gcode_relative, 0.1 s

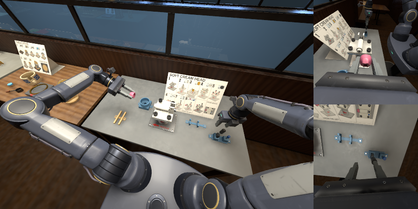R 424 -268 178, 5 1 -100, 20 -98 0, 46. L 414 289 281, 0 -87 -50, -100 0 0, 34. Base. Camera 44 22 742, 58 17 -79, 28 -96 0

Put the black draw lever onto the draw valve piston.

T1 G91 G1 X-1.2 Y-8.0 Z-5.2 A-0.2 B0.7 C-2.6 S45.8
T2 G91 G1 X0.1 Y-0.5 Z0.1 A0.0 B0.0 C0.0 S23.2
